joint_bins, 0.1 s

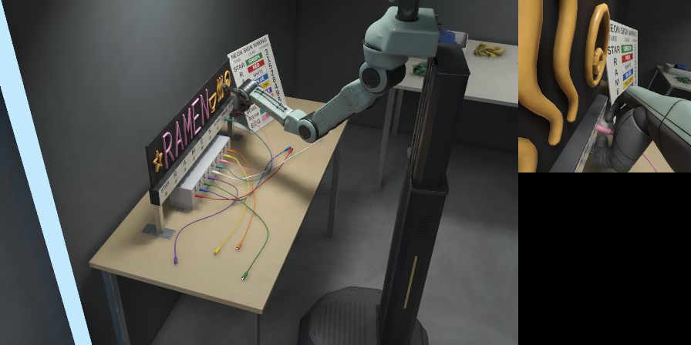R joints 36 34 68 -27 -65 77, 655 -504 1010, 42 -11 -90, -19 -98 3, 15, tips 22 32 129, 23 80 130, 8 52 86, -14 48 77. Torso joints 774. Base. Camera 230 1709 2305, 11 -80 -59, -99 -14 0

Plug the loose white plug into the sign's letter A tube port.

128 128 128 128 128 128 30 128 129 128 128 128 128 128 128 129 128 128 129 128 128 128 128
